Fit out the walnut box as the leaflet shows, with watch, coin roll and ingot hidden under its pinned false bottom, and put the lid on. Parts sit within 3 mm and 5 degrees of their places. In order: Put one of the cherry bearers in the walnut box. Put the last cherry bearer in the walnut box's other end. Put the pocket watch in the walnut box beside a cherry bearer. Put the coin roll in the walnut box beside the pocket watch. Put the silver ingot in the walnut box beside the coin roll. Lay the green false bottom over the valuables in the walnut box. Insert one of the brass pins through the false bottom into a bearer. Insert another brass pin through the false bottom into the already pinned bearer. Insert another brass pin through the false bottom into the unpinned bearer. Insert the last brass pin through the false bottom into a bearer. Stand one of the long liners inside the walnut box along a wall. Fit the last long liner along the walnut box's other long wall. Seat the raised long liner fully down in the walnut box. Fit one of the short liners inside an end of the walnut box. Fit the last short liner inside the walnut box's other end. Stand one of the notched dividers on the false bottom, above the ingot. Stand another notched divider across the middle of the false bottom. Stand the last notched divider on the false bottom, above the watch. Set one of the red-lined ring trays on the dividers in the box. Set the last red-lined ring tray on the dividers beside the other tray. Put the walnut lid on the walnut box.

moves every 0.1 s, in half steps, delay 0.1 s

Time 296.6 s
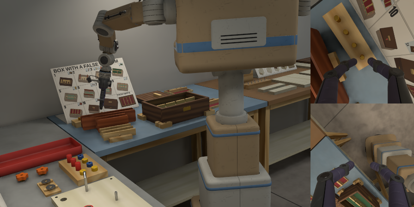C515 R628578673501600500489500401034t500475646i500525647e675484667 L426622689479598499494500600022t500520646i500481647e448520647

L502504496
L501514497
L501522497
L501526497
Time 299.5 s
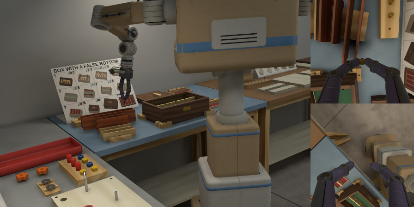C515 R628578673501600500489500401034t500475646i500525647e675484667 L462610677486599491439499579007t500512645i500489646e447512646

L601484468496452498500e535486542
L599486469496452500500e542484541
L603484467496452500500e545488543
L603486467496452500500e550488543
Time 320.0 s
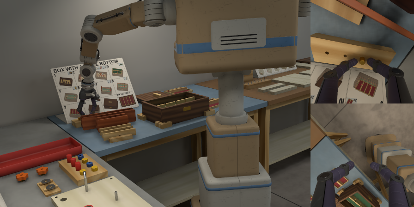C515 R628578673501600500489500401034t500475646i500525647e675485667 L409630677484598514433500425018t500517645i500483646e437523630

Lt500496500i500505500
hold
Lt500496500i500505500
Lt500498499i500504498
Lt500492497i500513494
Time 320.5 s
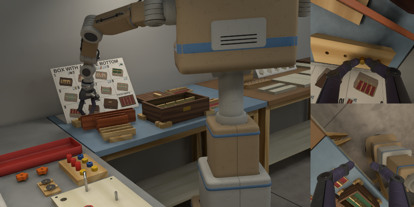C515 R628578673501600500489500401034t500475646i500525647e675485667 L409630677484598514433500425010t500514646i500487647e437523630

Lt500487493i500521489
Lt500485493i500522489
L502490499t500485493i500522489
L502482499
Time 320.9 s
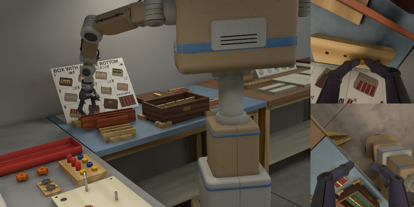C515 R628578673501600500489500401034t500475646i500525647e675485667 L409630677484598514433500425007t500512645i500488646e437523630

L502472496
L502466496
L505452497
L508430498499504498500
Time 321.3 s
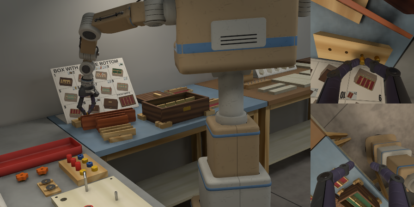C515 R628578673501600500489500401034t500475646i500525647e675485667 L409626677484598514433500425007t500512645i500488646e436520628

L531424501497516499500
L563436505493534499500
L590458508490548499500
L602478509490554499500
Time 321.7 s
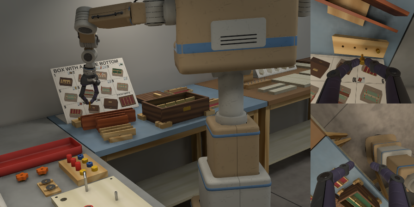C515 R628578673501600500489500401034t500475646i500525647e675485667 L416612678486598514424499435007t500512645i500488646e433513622

L609488509490560499500e509486532
L612492510489562497500
L609492509489560497500
L611492508491560496500
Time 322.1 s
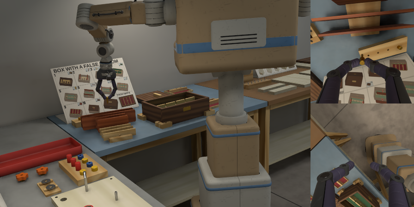C515 R628578673501600500489500401034t500475646i500525647e675485667 L438609680492599512404496473007t500512645i500488646e435511627

L608492508494558497500
L609492509495560496500
L612490510495560496500e535492561
L611490508495560496500e543488563
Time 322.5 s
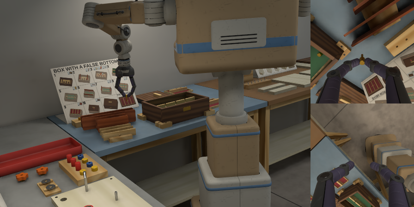C515 R628578673501600500489500401034t500475646i500525647e675485667 L462608682499600508402497519007t500512645i500488646e440510637

L606492509497558495500
L608492508498560492500
L608492508498560492500
L609492509501560493500
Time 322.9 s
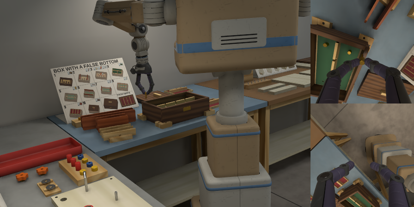C515 R628578673501600500489500401034t500475646i500525647e675485667 L489606685506600504424502565007t500512645i500488646e452508652

L609492509502560492500
L607492510502558492500e567496549
L606492509503558494500e573494548
L606492509505558493500e572500542
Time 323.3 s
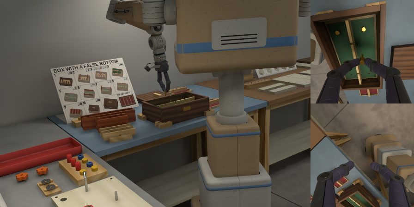C515 R628578673501600500489500401034t500475646i500525647e675485667 L513605687512599501461504592007t500512645i500488646e467508663

L606494509504558491500e575502538
L606498509506558490500e578506532
L590518508507550492500e574518525
L565554505503536494500e564542516
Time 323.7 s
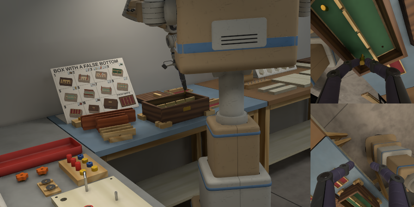C515 R628578673500600500489500401034t500475646i500525647e675485667 L534605689518598498500502600007t500512645i500488646e480508669

L536566503502522496500e545546506
L511554499
L499532498
hold
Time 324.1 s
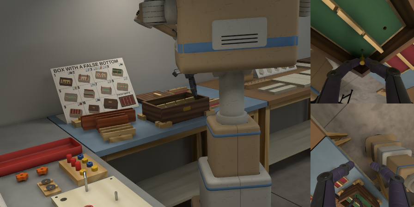C515 R628578674500600500489500401034t500475646i500525647e675485667 L544618690520598495519501598007t500512645i500488646e491517671

hold
L498498497
hold
L496500498
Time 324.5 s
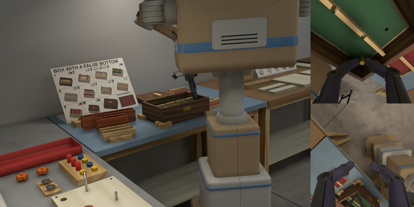C515 R628578673500600500489500401034t500475646i500525647e675485667 L544619690520598496518500598007t500512645i500488646e491518671

L496502498499500498500
L497504499
L496504500
L497504499
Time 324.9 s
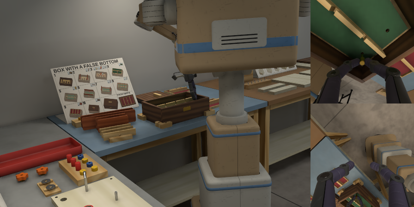C515 R628578673500600500489500401034t500475646i500525647e675485667 L544620690520598495519501598007t500512645i500488646e491519671

L496506498
L498506497
L499506498
L499508498
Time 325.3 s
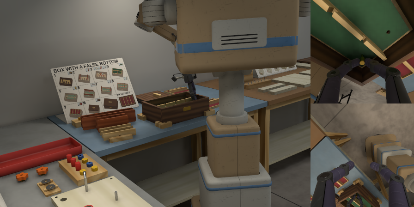C515 R628578673500600500489500401034t500475646i500525647e675485667 L543622690521598496518501598007t500512645i500488646e491520671

L498508497
L498506497
L499506498
L499508498
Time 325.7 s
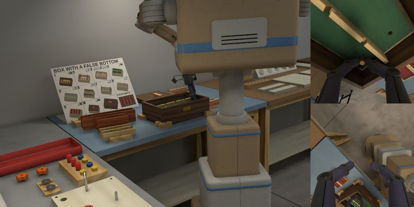C515 R628578673500600500489500401034t500475646i500525647e675485667 L543624690520598496518501598007t500512645i500488646e491522671

L500508496
L500506496
hold
L499498498
hold
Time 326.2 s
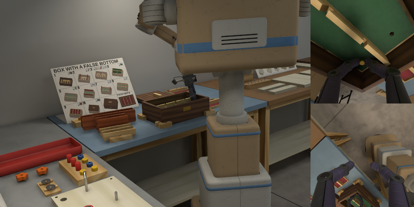C515 R628578673500600500489500401034t500475646i500525647e675485667 L543625690520598496518501598007t500512645i500488646e492523670

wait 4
Lt500487494i500521490
Lt500493497i500510496
Lt500501500i500500501
Lt500502500i500498500
Lt500503500i500497500
hold
L498498497i500498500
Lt500502500i500498500
Li500498500
L499490498
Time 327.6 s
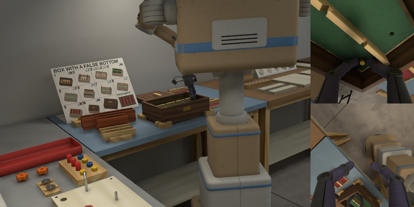C515 R628578673500600500489500401034t500475646i500525647e675485667 L543625690520598496518501598014t500516645i500485646e492523670

L499478498
L498456497t500500501
L494430497t500501501i500499501
L473422493501504502500i500498501
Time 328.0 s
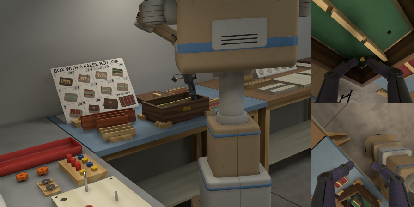C515 R628578673500600500489500401034t500475646i500525647e675485667 L543621690521598496518500598016t500517645i500484646e490519671

L440434488502506503500t500501500
L413456485503508505500
L399486484504512507500
L392502484505512509500
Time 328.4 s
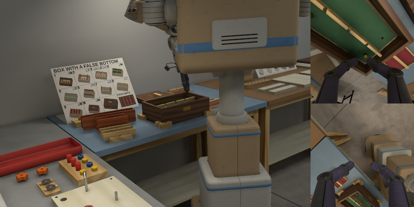C515 R628578673500600500489500401034t500475646i500525647e675485667 L529607688518598498523498597019t500518646i500482647e474508667

L389508483505512509500e436488468
L389508483505512509500e443488465
L393510483503512510500e439504461
L393508483505512509500e433520451
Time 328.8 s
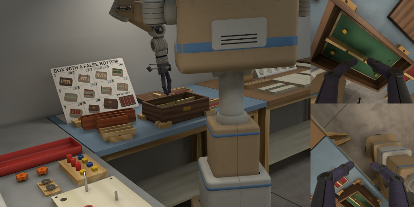C515 R628578673500600500489500401034t500475646i500525647e675485667 L508609685512599500531496595019t500518646i500482647e463506661

L392508481505512509500e435518447
L393508483505510509500e445514448
L392510484505510509500e449516444
L396508483503512510500e460514449
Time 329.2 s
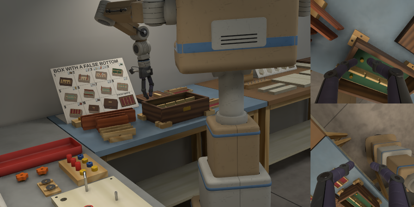C515 R628578673500600500489500401034t500475646i500525647e675485667 L481612682506600503540494591019t500518646i500482647e446510645

L393508483504512511500
L393508483506512510500
L393506483506512510500
L393506483503512510500
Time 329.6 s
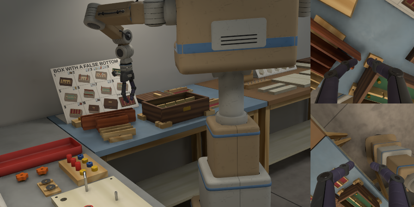C515 R628578673500600500489500401034t500475646i500525647e675485667 L460614679500600506548494588019t500518646i500482647e439511636

L396508483503512510500
L394508484504512511500e485518462
L394508484504510511500
L395506482503510510500
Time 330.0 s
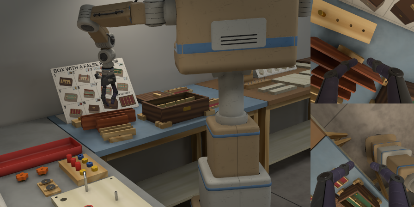C515 R628578673500600500489500401034t500475646i500525647e675485667 L432617676493599509557496582019t500518646i500482647e434514625

L398506482503512510500
L399506484504512511500
L399506484504512511500
L422510489505508509500
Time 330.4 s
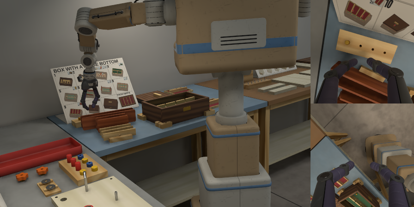C515 R628578673500600500489500401034t500475646i500525647e675485667 L409619673487598512564499577019t500518646i500482647e433516623

L458518494503504505500
L484518496
hold
hold
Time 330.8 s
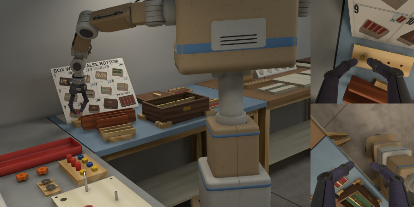C515 R628578673500600500489500401034t500475646i500525647e676485667 L400623671485598514566500575019t500518646i500482647e434519625

hold
Lt500502501i500499500
L503504498
L504514500t500501500
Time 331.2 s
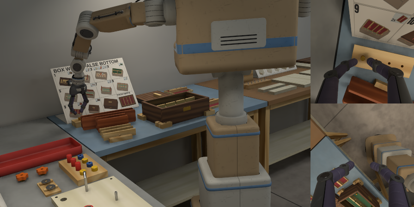C515 R628578673501600500489500401034t500475646i500525647e675485667 L400623671485598514566499575020t500518646i500482647e434519624

L504522500
L503524498
L503520498
L503514498
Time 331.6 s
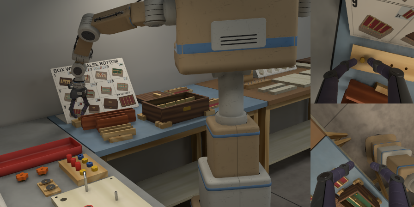C515 R628578673501600500489500401034t500475646i500525647e675485667 L400628672485598514566500575021t500519646i500481647e436523627

L503506498
hold
hold
hold
hold
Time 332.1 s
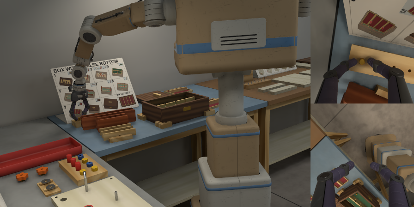C515 R628578673501600500489500401034t500475646i500525647e675485667 L400630672485598514566500575021t500519646i500481647e436524628

hold
L501496497
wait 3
Lt500495500i500505500
hold
Lt500495500i500505500
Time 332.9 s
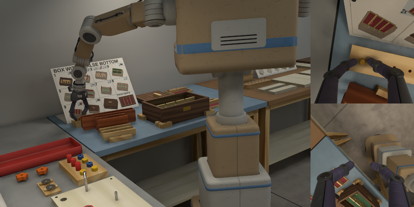C515 R628578673501600500489500401034t500475646i500525647e675485667 L400630672485598514566500575019t500518646i500482647e436524628

Lt500495500i500505500
Lt500495500i500505500
Lt500498499i500505498
Lt500492496i500514494
